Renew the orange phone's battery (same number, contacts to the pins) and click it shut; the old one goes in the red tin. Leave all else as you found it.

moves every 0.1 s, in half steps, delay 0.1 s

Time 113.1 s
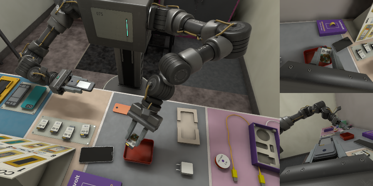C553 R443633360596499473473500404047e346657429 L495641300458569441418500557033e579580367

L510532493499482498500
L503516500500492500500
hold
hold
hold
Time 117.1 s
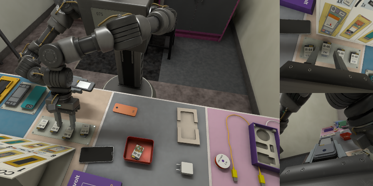C553 R443633360596499473473500404047e346657429 L427652321492589456402500519048e489575369

L498510491
L496528475500498500500
L494542472
L495542476
L498530487
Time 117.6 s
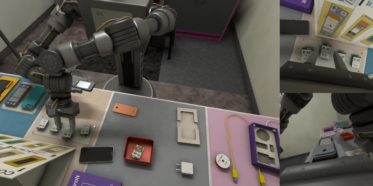C553 R443633360596499473473500404047e346657429 L426656318492590456402500518048e487579369

hold
hold
hold
L502500499500500500479
hold
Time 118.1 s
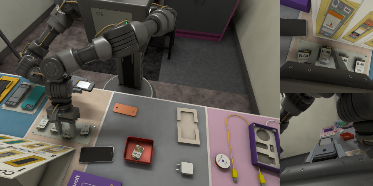C553 R443633360596499473473500404047e346657429 L425660316492589456402500518048e486582368

hold
hold
hold
hold
L501484502500500500493
L501458502
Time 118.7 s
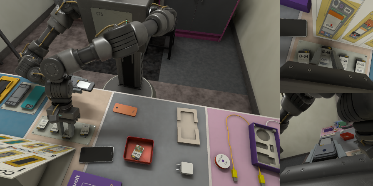C553 R443633360596499473473500404047e346657429 L426660316492589456402500518033e486582368

L501430504500504500504
L501410512500512500500
L504412519500524500500
L508436524503532500500
L510460530503538500500
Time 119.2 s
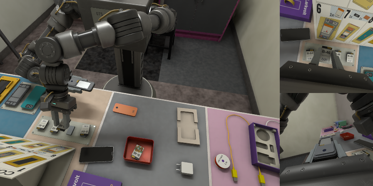C553 R443633360596499473473500404047e346657429 L426642319487589457404500529033e490571370

L508470531504540499500
L508470531504540499500
L508470531503538500500
L510470533503538500500
L510470533503540500500
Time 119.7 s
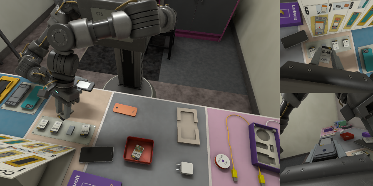C553 R443633360596499473473500404047e346657429 L429634327474590466420500560033e504563367

L510470533503540500500e541474502
L510470533502540499500
L510470533503538498500
L510470533504538499500
L512474533503538500500
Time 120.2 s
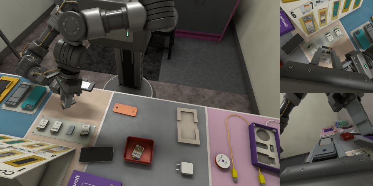C553 R443633360596499473473500404047e346657429 L431627335465591478445499583033e514557368

L514478535503540500500
L513486538503540500500
L513494540504540499500
L512502543504538499500
L514506542502538499500
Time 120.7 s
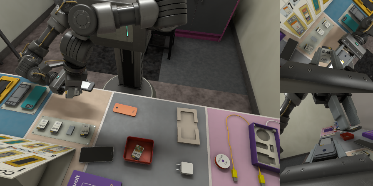C553 R443633360596499473473500404047e346657429 L434623344460592494477496597033e522555367

L515508544502538499500
L517508545503540500500
L517508545504540499500
L515508544504538499500
L513506538502534499500
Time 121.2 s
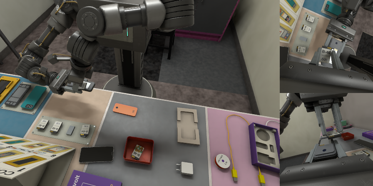C553 R443633360596499473473500404047e346657429 L438625355461592509511494599033e527555367

L511506532502528499500
L507504520502518499500
L504502509
hold
hold
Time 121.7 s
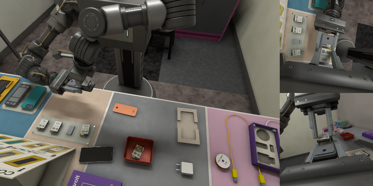C553 R443633360596499473473500404047e346657429 L441626361464592517527493596033e528555367

hold
L498506501
L497512500498498501500
L497514500
L497508500
L496504498
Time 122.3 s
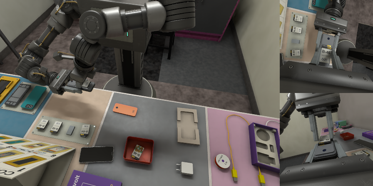C553 R443633360596499473473500404047e346657429 L440628361464592516527494596033e528556366

L492504496498500501500
L493506498496500505500
L496510501494500509500
L501516502493500510500
L505522504496502508500e518512491
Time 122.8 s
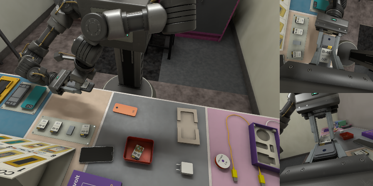C553 R442634360596499473473501404047e345657430 L439629360460591513526498596033e529557365

L504530502498502504500e508512491
L502536503
L501534502
L503526500
L501504502
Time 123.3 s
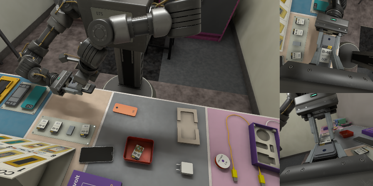C553 R442636360596502473473501404047e345657430 L440632360456589512527501596033e533559364

L502486503
L501488504
L500498503
hold
hold
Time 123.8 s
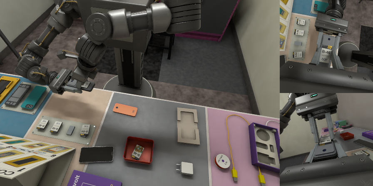C553 R443633360596500473473500404047e345657429 L440629360457590511527501596033e532557365

hold
L501504502503500500511
L501504502
R502500499500500500500
hold
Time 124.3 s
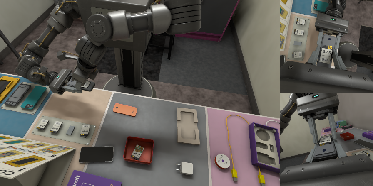C553 R443633360596499474474500404047e346657429 L440629360457590512527500596043e532558365

R500500500 L506488501500500500523
L516464498500500503500
L543456490502500509500
L577472482505500516500
L601498474507500522500
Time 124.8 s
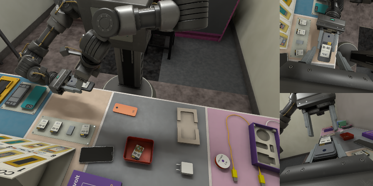C553 R442633360596499473473500404047e346657429 L445623359454588513527500596066e538556366

L610520473506500525500
L605536473506500525500e638568511
L599546475506500525500
L596552478507500522500
L598556477507500522500
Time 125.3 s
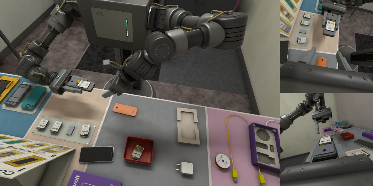C553 R443633360596499473473500404047e346657429 L474632351435574518527500596066e577575368

L589562478508500524500
L577572479506500525500
L553574487507500522500
L524568495504500519500
L502548499502500513500
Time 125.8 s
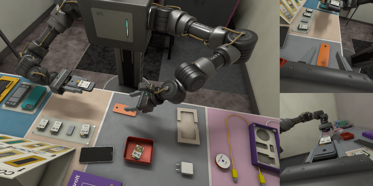C553 R443633360596500473473500404047e346657429 L490647347422559521527500596066e593591373

L496524501
hold
hold
hold
L490512503e490498493
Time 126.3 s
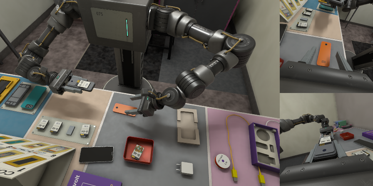C553 R443633360596499473473500404047e346657429 L489652347420556522527500596066e595597374

L478528507
L472538509502498499500
L475542506
L482536503
L490526503
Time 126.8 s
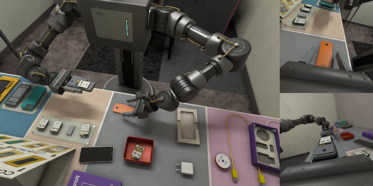C553 R443633360596499473473500404047e346657429 L484660349420556522526499597066e591599370

L497514502
hold
hold
L500500500500500500474
hold
hold
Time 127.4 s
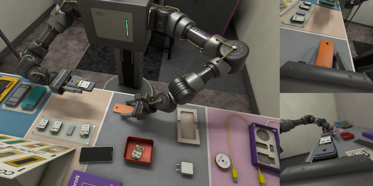C553 R443633360596499473473500404047e346657429 L483662349420556521526500597066e590601369

hold
hold
hold
L500494500
L500472500500500500490
L498442501
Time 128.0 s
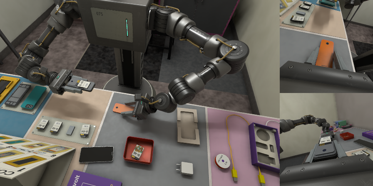C553 R443633360596499473473500404047e346657429 L483662349420556521526500597047e590601369

L494412502
L488396504e502448509
L475392506e492444503
L460392510500502500500e482448496
L445398514e469452488
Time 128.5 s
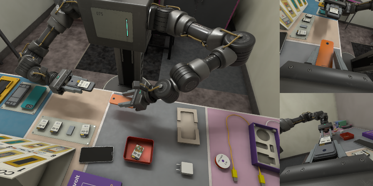C553 R443633360596499473473500404047e346657429 L481641349420556521526500597047e590591371

L435408517e458452484
L417438523e442462473
L401472525e428476464
L392498526500502500500
L394510525
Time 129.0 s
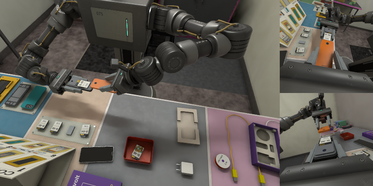C553 R443633360596499473473500404047e346657429 L463623355421557522527499596047e578580366

L412512523
L438510517
L469506508
L490502503
hold
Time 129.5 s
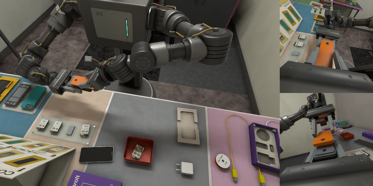C553 R443633360596499473473500404047e346657429 L443625360421557523527499596047e561580359

hold
hold
L487502502
L475506506
L473510508
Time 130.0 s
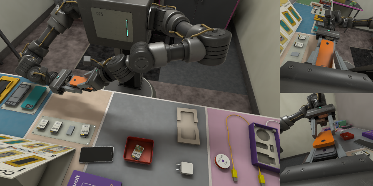C553 R443633360596499473473500404047e346657429 L442625360421557523527499596047e560580359

L479512506
L490512503
L497514502
L500526500
L501538502
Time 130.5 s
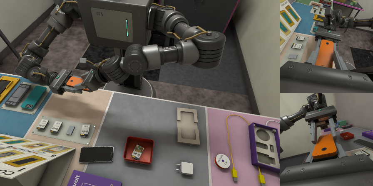C553 R443634360596500473473501404047e346657429 L438628361421556523527500596047e556582357

L503552500e495522494
L503560500e492522493
L503556500
L501540502
L501502502
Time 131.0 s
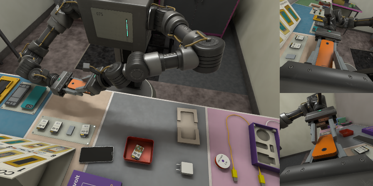C553 R442638360596504473473501404047e345657430 L438632361418553524528500596047e557586356

L501470502
L500470503
hold
L500498500
hold
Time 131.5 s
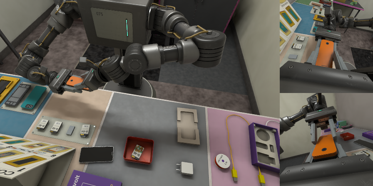C553 R443633360596499473473501404047e346657429 L438628361421557522527500596047e556581357

hold
hold
R500502500498500501515
hold
hold
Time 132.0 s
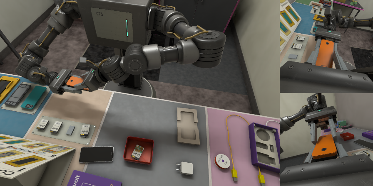C553 R443633360596499473473501404059e346657429 L438628361421557523527500596047e556581357

hold
R497500502
R476500508
R452500513
R424500519
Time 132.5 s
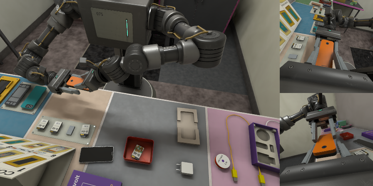C553 R440633360596499473473500404062e344657430 L438627361421557523527499596047e556581357

R406500525 L503500500500498500500
R400500527 L526502491500490500500
R405500527 L554506482500480500500
R423500521 L584508475500472500500e584502529
R444500515 L602510469500466500500
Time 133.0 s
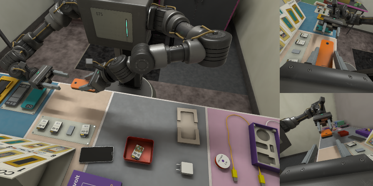C553 R417634367596499473473500404062e332652445 L445628358419557515518500598047e562582359

R472500509 L611512464500462500500
L612514463500460500500
R500498500 L611512464500460500500
L612512466500460500500e591516564
L612512466500462500500e585514569
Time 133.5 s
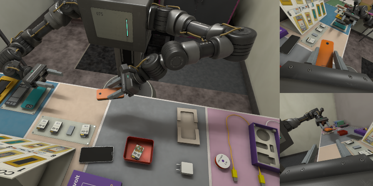C553 R412634368596499473473500404062e329649450 L473631349418556487484500599047e588586371

L612512466500462500500
R500500500 L612514466502460499500
L614514465500460497500
L615512463499460498500
L614512465500460500500
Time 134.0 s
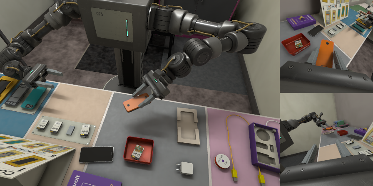C553 R411633368596499473473500404062e329649449 L501635340428557461452500588047e608592388

L615512466500460500500
L615512466500460500500
L618512467499460498500
L618512467499460498500
R500500500 L616514468500462500500
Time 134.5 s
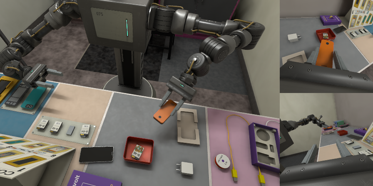C553 R411633368596499473473500404062e329649449 L531638331446557438425500566047e620601406

L616514468500460500500
L616512468500460500500
L617510469499460498500
L617512469499460498500
L617514469500460500500
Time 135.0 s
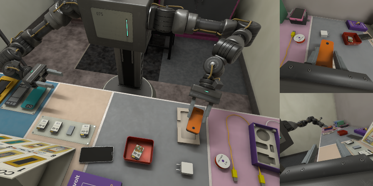C553 R411634368596499473473500404062e329649449 L560641322470557423407500537047e625606418

Re500500500 L610530473500464500500e505518524
L596550478500468500500e503520520
L564568485499478498500
L532578493499488498500
L509562498
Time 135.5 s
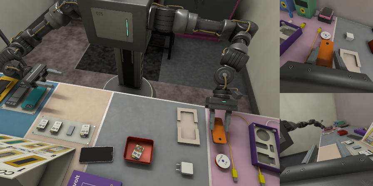C553 R412633368596499473473500404062e329649449 L583653316491557418401500511047e626610424

L501538502
L498516501
hold
hold
L497500500501500502515
hold
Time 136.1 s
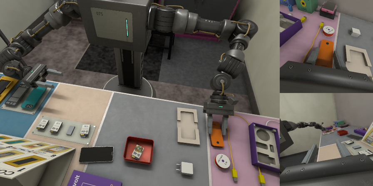C553 R411634368596499473473500404062e329649449 L583660316492556418401500510047e627610424

hold
hold
L501496502
L500478507
L500456513
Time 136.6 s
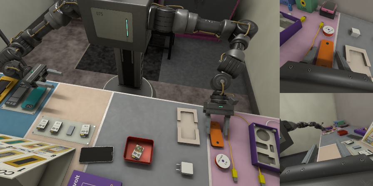C553 R411634368596499473473500404062e329649449 L583659317491557418401500510062e627610424

L502434526
L503422538
L505420549e506512531
L507426555e504518529
L506442548
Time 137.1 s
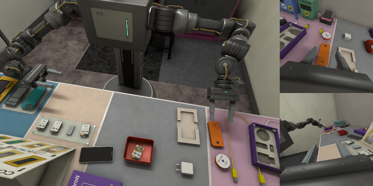C553 R411634368596499473473500404062e329649449 L584643325491556418401500510062e628612430

L504458535
L500478517
L499492506
hold
hold
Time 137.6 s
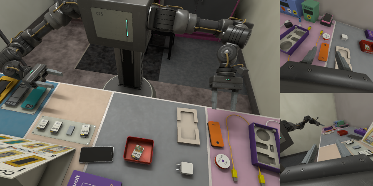C553 R411634368596499473473500404062e329649449 L585635331491557418401500510062e628614433

hold
hold
hold
hold
hold
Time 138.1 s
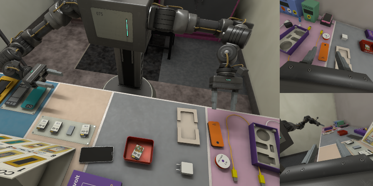C553 R411634368596499473473500404062e329649449 L585635331491557418401500510062e628613433

hold
hold
hold
hold
hold
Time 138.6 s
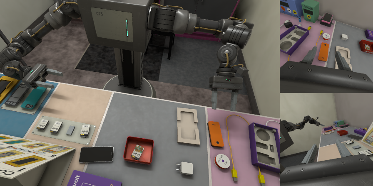C553 R411634368596499473473500404062e329649449 L585635331491557418401500510062e628613433

done
